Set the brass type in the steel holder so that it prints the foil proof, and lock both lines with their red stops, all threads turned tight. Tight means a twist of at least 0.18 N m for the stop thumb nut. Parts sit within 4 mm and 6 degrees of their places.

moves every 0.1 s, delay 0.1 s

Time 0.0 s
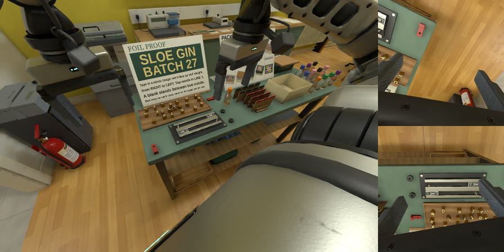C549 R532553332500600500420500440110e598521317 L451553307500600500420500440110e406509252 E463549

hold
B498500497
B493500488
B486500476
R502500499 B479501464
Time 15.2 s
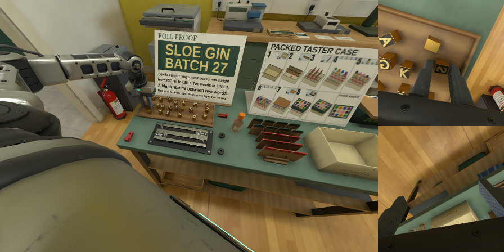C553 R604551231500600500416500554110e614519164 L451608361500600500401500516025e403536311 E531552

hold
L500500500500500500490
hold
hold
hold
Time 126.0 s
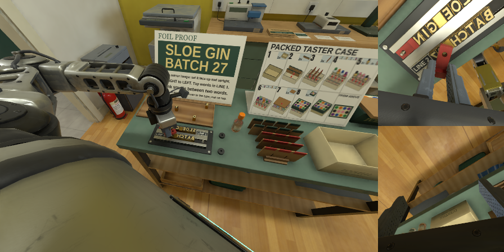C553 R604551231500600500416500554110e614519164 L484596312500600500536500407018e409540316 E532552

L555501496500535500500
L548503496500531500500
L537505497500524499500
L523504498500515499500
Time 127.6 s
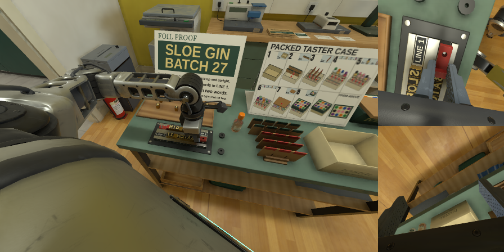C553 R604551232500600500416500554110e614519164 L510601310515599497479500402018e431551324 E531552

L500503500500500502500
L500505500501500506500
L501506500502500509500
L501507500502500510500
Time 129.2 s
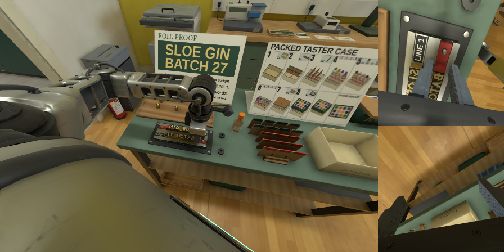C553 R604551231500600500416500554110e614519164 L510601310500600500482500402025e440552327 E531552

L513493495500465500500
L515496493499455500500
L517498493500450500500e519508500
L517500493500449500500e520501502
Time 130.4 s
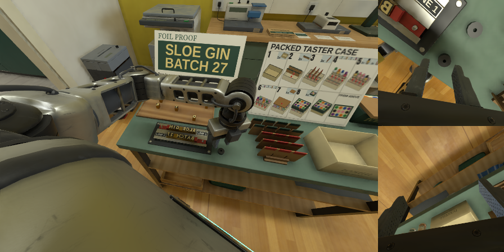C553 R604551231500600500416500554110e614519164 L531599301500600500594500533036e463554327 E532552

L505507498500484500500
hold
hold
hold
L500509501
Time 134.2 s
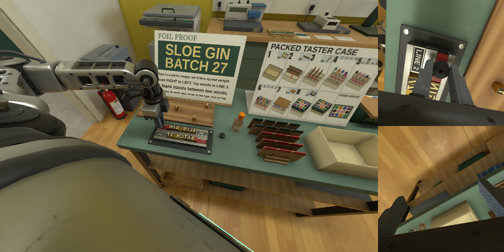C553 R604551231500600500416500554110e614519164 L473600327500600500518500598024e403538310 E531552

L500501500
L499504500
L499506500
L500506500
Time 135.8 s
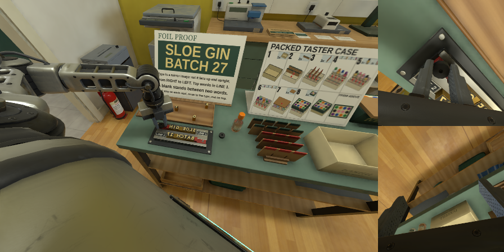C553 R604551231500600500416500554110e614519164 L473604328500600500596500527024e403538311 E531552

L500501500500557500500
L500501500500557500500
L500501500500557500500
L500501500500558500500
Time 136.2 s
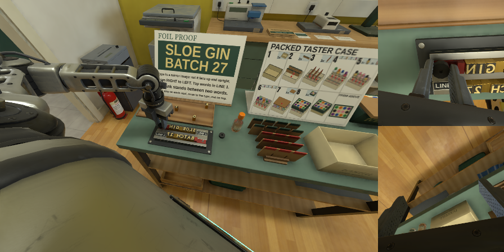C553 R604551231500600500416500554110e614519164 L473604328500600500583500444024e404538311 E531552

L499501500500558500500
L499501500500557500500e498495500
L499501500500557500500
L499501500500557500500
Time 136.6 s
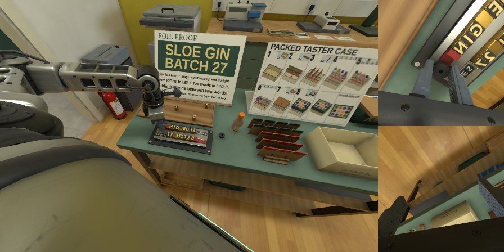C553 R604551232500600500416500554110e614519164 L473604327500600500510500400024e404538311 E531552

L499501500500558500500
L499501500500558500500
L499501500500557500500
L499501500500557500500
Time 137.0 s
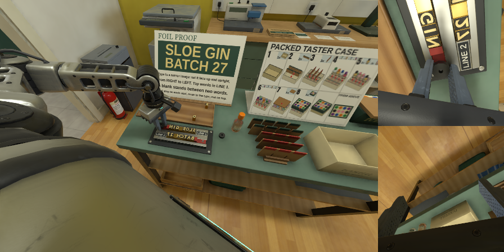C553 R604551231500600500416500554110e614519164 L473604327500600500430500429024e403537311 E531552

L499501500500557500500
L499501500500557500500
L499501500500558500500
L499501500500558500500
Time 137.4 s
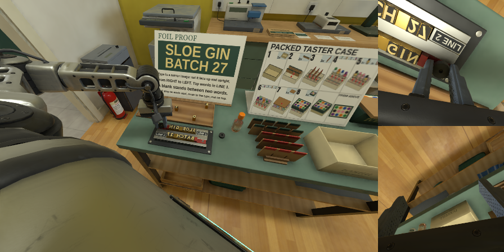C553 R604551231500600500416500554110e614519164 L473604327500600500400500507024e403537311 E531552

L499501500500557500500
L499501500500557500500
L499501500500554500500
L499501500500534500500e500496501
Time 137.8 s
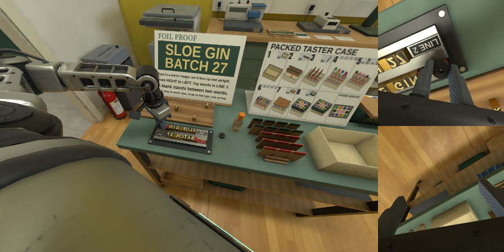C553 R604551231500600500416500554110e614519164 L473604327500600500441500581024e403537311 E531552

hold
hold
hold
L499501500500500500510
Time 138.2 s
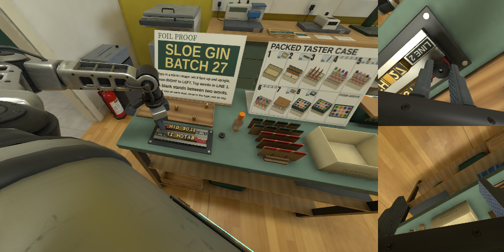C553 R604551231500600500416500554110e614519164 L473604327500600500458500591024e403536311 E531552

L499501500500500500506
hold
hold
L501498500
L501494501
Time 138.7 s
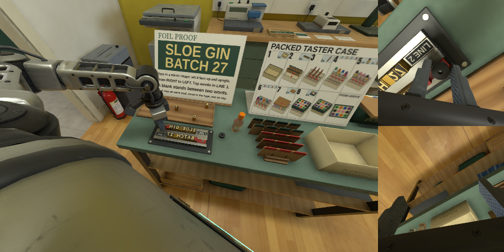C553 R604551231500600500416500554110e614519164 L472604327500600500458500591030e403536311 E531552

L501493501500487500500
L500496500500463500500
L500499500500447500500
L500500500500442500500
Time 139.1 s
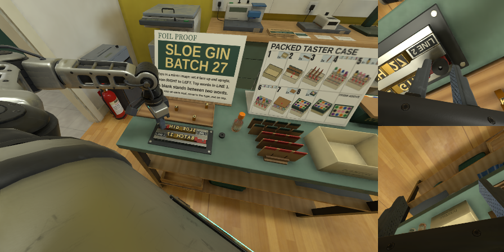C553 R604551231500600500416500554110e614519164 L473602327500600500436500577030e403536311 E531552

L500501500500442500500
L500500500500442500500
L500500500500442500500
L500500500500442500500
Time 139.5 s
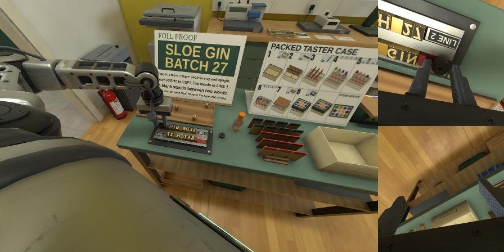C553 R604551231500600500416500554110e614519164 L473602327500600500400500500030e403536311 E531552

L500500500500442500500
L500500500500441499500
L500500500500441499500
L500500500500442500500e501498501
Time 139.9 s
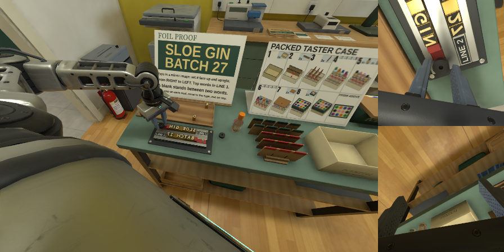C553 R604551231500600500416500554110e614519164 L473602327500600500437500422030e403537311 E531552

L500500500500442500500
L500500500500442500500
L500500499499442500500
L500500500500442500500
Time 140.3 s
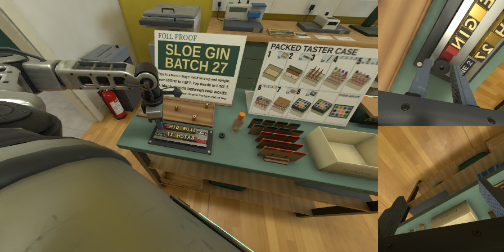C553 R604551231500600500416500554110e614519164 L473602327500600500520500402030e403537311 E531552

L500500500500442500500
L500500500500442500500
L500500500500441500500
L500500500500441500500
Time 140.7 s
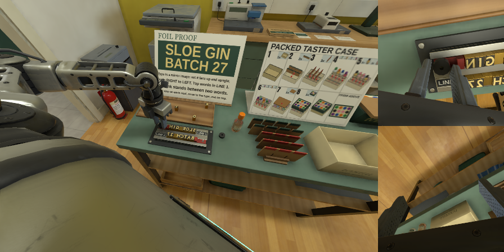C553 R604551231500600500416500554110e614519164 L473602327500600500588500453030e403537311 E531552

L500500500500442500500
L500500500500442500500
L500500500500442500500e501498501
L501500500500442500500
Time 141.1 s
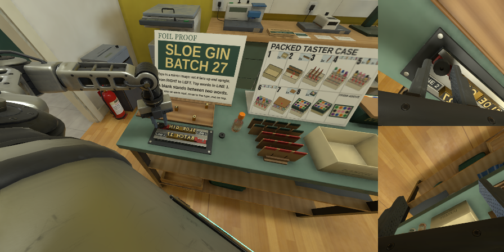C553 R604551231500600500416500554110e614519164 L473602327500600500592500540030e403538311 E531552

L500500500500442500500
L500501500499442500500
L500502500500455500500
L500505500500478500500
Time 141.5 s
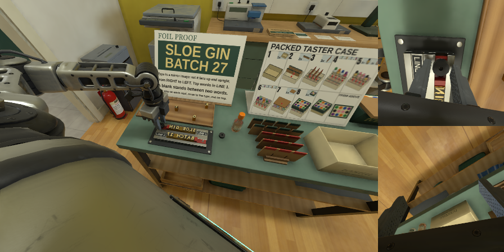C553 R604551231500600500416500554110e614519164 L473602327500600500528500596030e403538311 E531552

L500505500500494500470
hold
L500501500
hold
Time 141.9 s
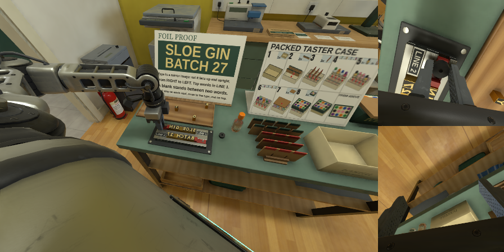C553 R604551232500600500416500554110e614519164 L473604327500600500508500600024e403539311 E531552

L500501500500514500500
L500501500500538500500
L500501500500554500500
L500501500500558500500
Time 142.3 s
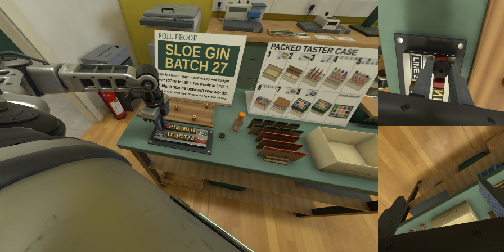C553 R604551231500600500416500554110e614519164 L473604327500600500544500590024e403539311 E531552

L500501500500558500500
L500501500500558500500
L500501499500559500500
L500501499500559500500e500496501
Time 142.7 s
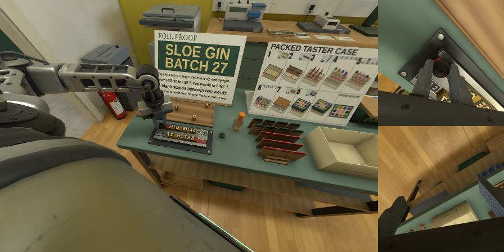C553 R604551231500600500416500554110e614519164 L473604328500600500597500523024e403539311 E531552

L499501499500558500500
L499501499500558500500
L499501499500559500500
L499501499500559500500
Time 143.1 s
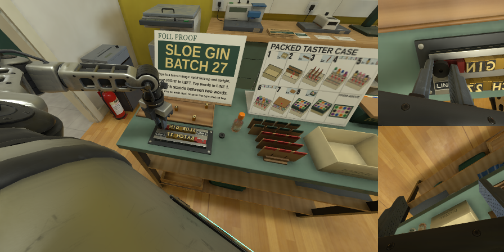C553 R604551231500600500416500554110e614519164 L473604327500600500579500439024e403538311 E531552

L499501500500559500500
L499501500500558500500
L498501500500558500500
L498501500500558501500
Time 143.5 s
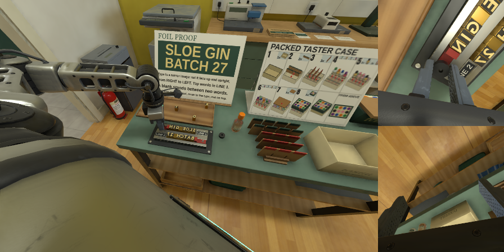C553 R604551231500600500416500554110e614519164 L473604327501600500503500400024e403538311 E531552

L498501500500558501500
L498501500500559500500
L499501501500559500500
L499501501501558500500e501497501
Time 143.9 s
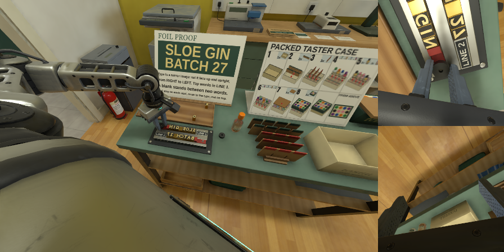C553 R604551231500600500416500554110e614519164 L473604327501600500424500435024e403537311 E531552

L499501501501558500500
L499501501501558500500
L499501501500559500500
L499501501500559500500
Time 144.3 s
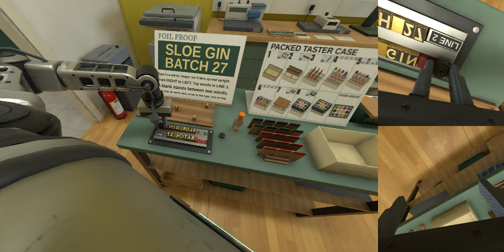C553 R604551231500600500416500554110e614519164 L473604327501600500402501518024e403537311 E531552

L499501501501558500500
L500501501501558500500
L500501501500545500500
L500501501500522500500
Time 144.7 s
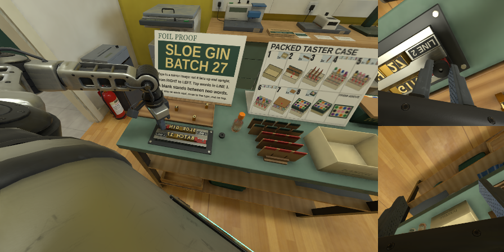C553 R604551232500600500416500554110e614519164 L473604327500600500450500586024e403537311 E531552

hold
hold
L500501500500499500510
L500501500500499500506
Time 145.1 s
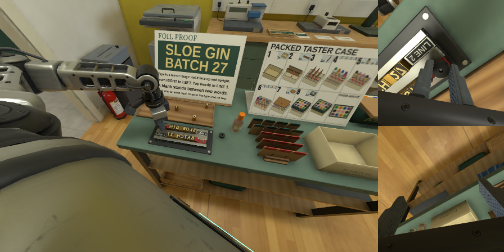C553 R604551232500600500416500554110e614519164 L473604327500600500460500591024e403537311 E531552

hold
hold
hold
L500497501
L500494501500496500500
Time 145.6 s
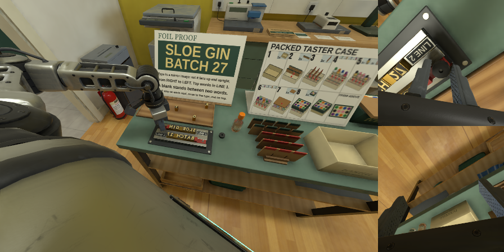C553 R604551231500600500416500554110e614519164 L473604327500600500459500591030e403537311 E531552

L500495500500475500500
L500498499500453500500
L500500500500444500500
L500500500500442500500e500496501
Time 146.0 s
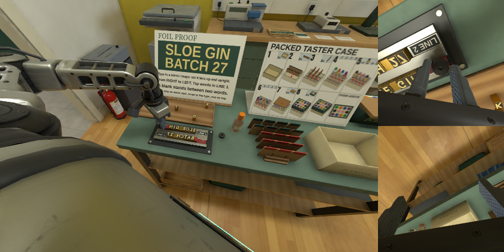C553 R604551231500600500416500554110e614519164 L473603327500600500429500570030e403536311 E531552

L500500500500442500500
L500499500500442500500
L500500500499442500500
L500500500500442500500
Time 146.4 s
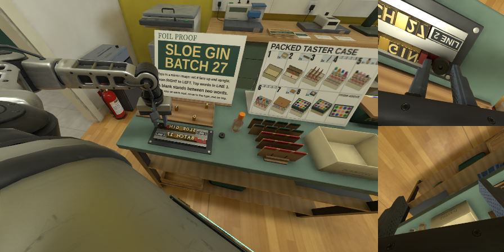C553 R604551231500600500416500554110e614519164 L473602327500600500401500490030e403536311 E531552

L500500500500442500500
L500500500500441500500
L500500500500441500500
L500500500500442500500
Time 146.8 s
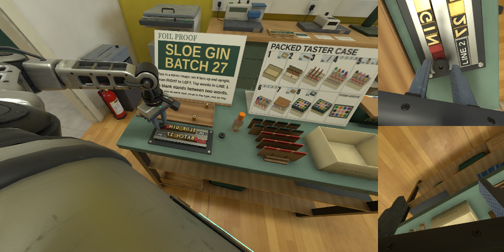C553 R604551231500600500416500554110e614519164 L473602327500600500445500416030e403536311 E531552

L500500500500442500500
L500500500500442500500
L500500500500442500500
L500500500500442500500
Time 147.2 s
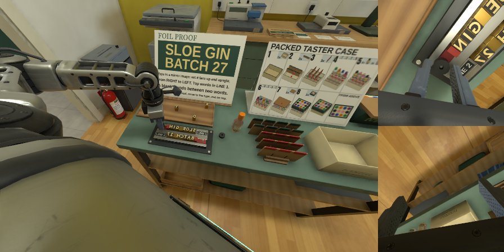C553 R604551231500600500416500554110e614519164 L473602327500600500530500405030e403537311 E531552

L500500500500442500500
L500500500500441500500
L500501500500441500500e500496501
L500500500500442500500
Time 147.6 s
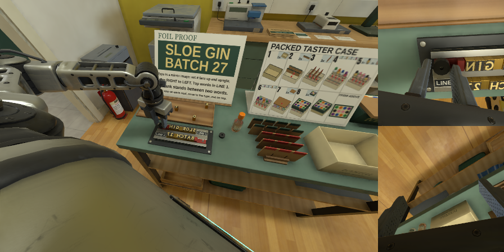C553 R604551231500600500416500554110e614519164 L473602327500600500593500463030e403538311 E531552

L500499500500442500500
L500500499500442500500
L500501500500442500500
L500500500500442500500
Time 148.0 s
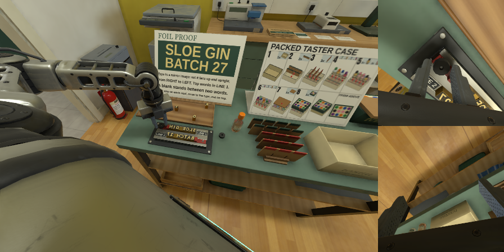C553 R604551231500600500416500554110e614519164 L473602327500600500588500548030e403537311 E531552

L500500500500442500500
L500501500500446500500
L500504500500466500500
L500506500500488500470
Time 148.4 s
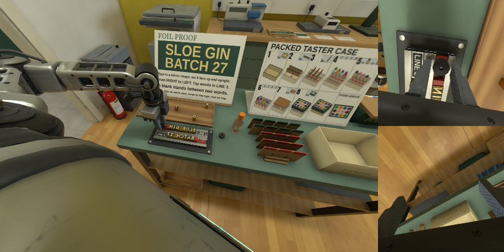C553 R604551231500600500416500554110e614519164 L473603327500600500521500598030e403538311 E531552

L500505500
hold
hold
L500502500499504500500
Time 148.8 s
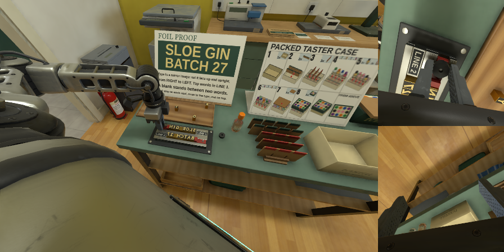C553 R604551232500600500416500554110e614519164 L473604327500600501510499600024e403538311 E531552

L500502500499525500500
L500502500500547500500
L500502500500557500500
L500502500500559500500
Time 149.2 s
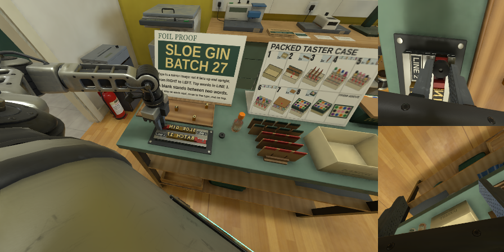C553 R604551232500600500416500554110e614519164 L473604328500600500544500590024e403538311 E531552

L500502500500559500500
L500502500500559500500
L500502499500560500500
L499502499500560500500
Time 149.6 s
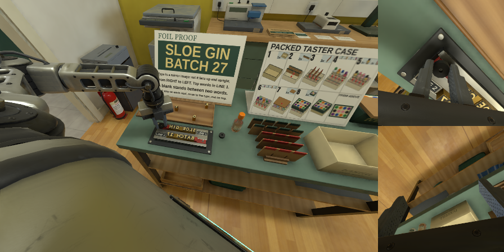C553 R604551231500600500416500554110e614519164 L473604328500600500597500523024e403538311 E531552

L499502499500559500500e501496501
L499502499500559500500
L499502499500559500500
L499502499500560500500
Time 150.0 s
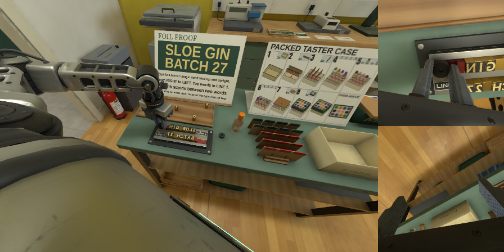C553 R604551231500600500416500554110e614519164 L473604328500600500580500440024e403537311 E531552

L499502500500560500500
L498502500500559501500
L498502500500559501500
L498502500500559500500
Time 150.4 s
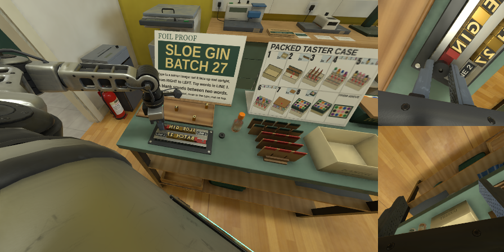C553 R604551231500600500416500554110e614519164 L473604327501600500504500400024e403537311 E531552

L498502500500559500500
L498502500501559501500
L499502501501560501500
L499502501500560500500
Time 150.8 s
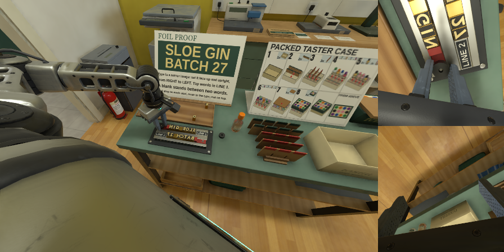C553 R604551231500600500416500554110e614519164 L473604327501600500425500434024e403537311 E531552

L499502501500559500500
L499502501500559500500e500496501
L499502501501560500500
L499502501501559500500
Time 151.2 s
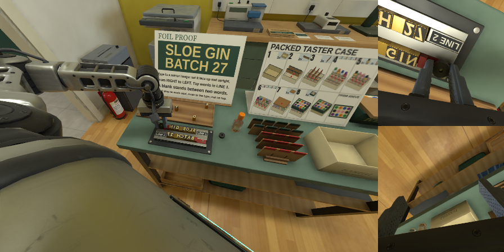C553 R604551231500600500416500554110e614519164 L473604327501600500401501516024e403537311 E531552

L499502501500559500500
L500502501500555501500
L500502501500535500500
L500502501500513500500
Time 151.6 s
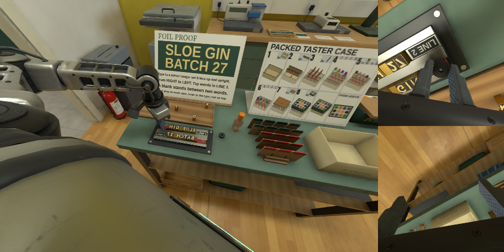C553 R604551232500600500416500554110e614519164 L473604327500600500448500585024e404536312 E531552

hold
hold
L500502500501501500510
L500502500501501500506
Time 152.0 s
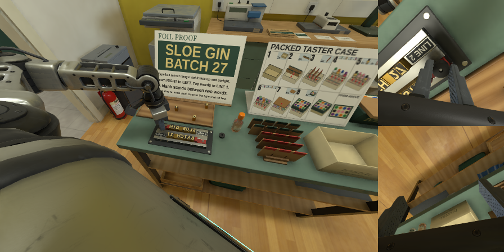C553 R604551232500600500416500554110e614519164 L473604327500600500458500591024e404536312 E531552

L500501500500500500500
hold
L500497501
L500494501
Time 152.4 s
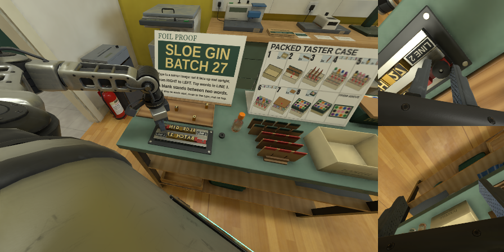C553 R604551231500600500416500554110e614519164 L473605327500600500458500591030e404536312 E531552

L500494500500487500500
L500496500500464500500
L499499500500447500500
L500501499500442500500
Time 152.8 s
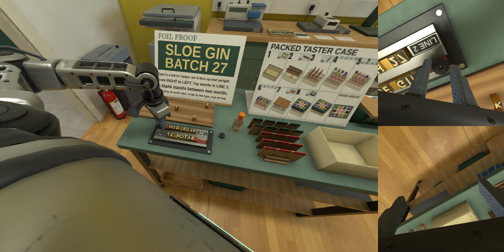C553 R604551231500600500416500554110e614519164 L473603328500600500429500570030e403536311 E531552

L500500500500442500500
L500500500500442500500
L500500500500442499500
L500500500500442499500e500497500
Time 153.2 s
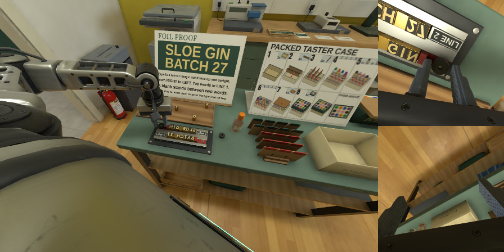C553 R604551231500600500416500554110e614519164 L473603327500600500401500489030e403537311 E531552

L500500500499442500500
L500500500500441500500
L500500500500441500500
L500500500500442500500
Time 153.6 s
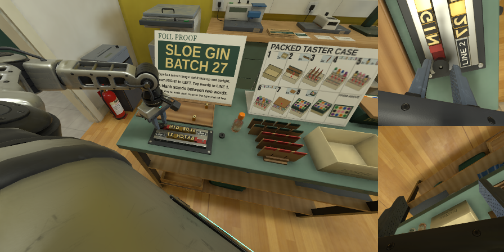C553 R604551231500600500416500554110e614519164 L473603327500600500446500416030e403536311 E531552

L500500500500442500500
L500500500500442500500
L500500500500442500500
L500500500500442500500
